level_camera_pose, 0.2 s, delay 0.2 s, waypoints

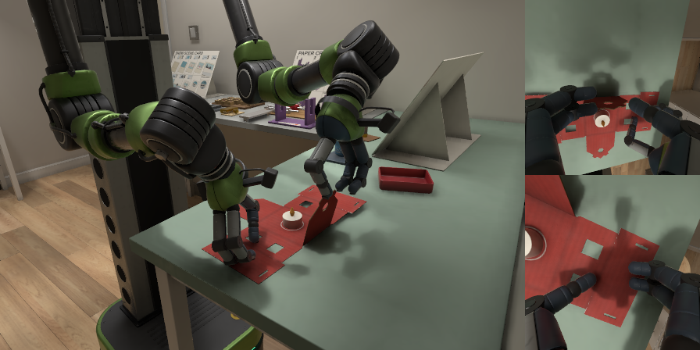R -27 316 461, 28 95 -13, -26 -6 -96, 40, tips 0 -29 129, 12 28 130, -12 28 130. L 110 230 481, -4 97 -22, -70 -19 -69, 39, tips 0 29 130, 12 -28 130, -12 -26 129. Base. Camera 322, -1 37 93, 100 3 0
R493579365528595487474494404040t500500500i500500500m500500500 L528558370496597478430481431039t500500500i500500500m500500500 B500500500

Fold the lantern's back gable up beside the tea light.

R493580365527595486473493404042t500497502 L518558378489595471431472433039t500499500m500500502
